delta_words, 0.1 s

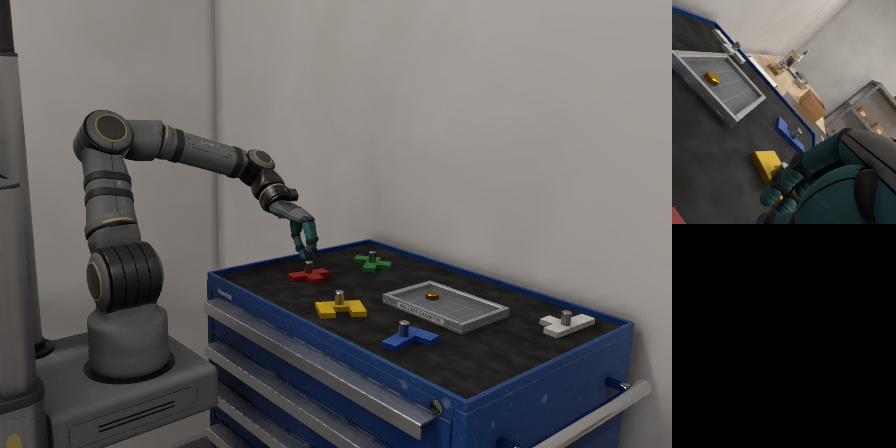R -50 368 1246, 19 96 -23, 62 -29 -73, 3, tips 13 31 105, 20 47 105, 5 47 105. Base. Camera 437, 1 24 97, 100 -3 0

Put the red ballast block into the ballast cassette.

R up 2 away 6 tipaway 0 open 3t500497500i500503500m500503500 B500500500
